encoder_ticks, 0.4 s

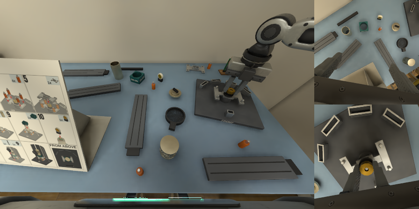R joints 112 60 -113 102 100 -85 66, 440 -304 73, 0 0 -100, -45 -89 0, 28. L joints 135 38 -98 75 121 -102 -3, 464 197 361, 18 -18 -97, -71 -70 0, 110. Torso joints 296. Base. Head 0 50. Camera 117 0 365, 64 0 -77, 0 -100 0
3327,2729,764,3207,3189,1083,2800,28,3582,2480,929,2902,3428,884,2013,110,296,0,0,2048,2049,2616

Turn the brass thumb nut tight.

3324,2733,768,3212,3185,1082,3035,25,3582,2481,929,2903,3428,884,2013,110,296,0,0,2048,2048,2616
